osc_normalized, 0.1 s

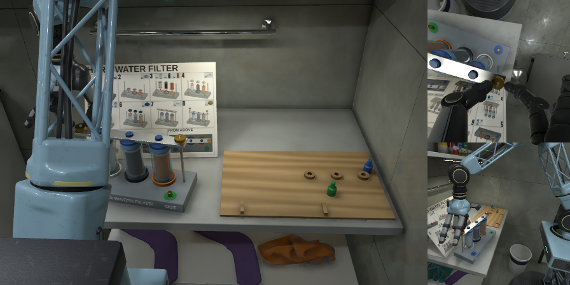R 644 202 208, -1 0 -100, -9 100 0, 23, tips 0 -25 176, 30 124 157, 0 22 178, -30 125 157. Base. Camera -258 -244 780, 81 7 -58, 6 -100 -3

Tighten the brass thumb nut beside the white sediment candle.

[0.000, 0.000, 0.000, 0.000, 0.000, 0.000, 0.69, 0.000, 0.000, 0.000, 0.000, 0.000, 0.000, 0.000, 0.000, 0.000, 0.000, 0.000, 0.000, 0.000, 0.000, 0.000]
